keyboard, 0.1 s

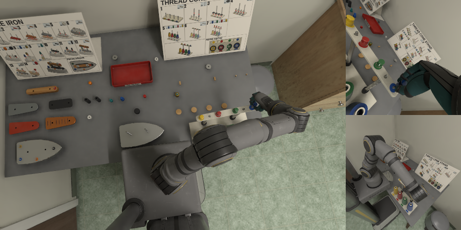R 320 870 214, 0 100 0, -39 0 92, 8, tips 12 28 105, 18 49 106, 3 49 105. Base. Camera 1095, 0 98 20, 100 0 0

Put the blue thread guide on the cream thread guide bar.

> x8
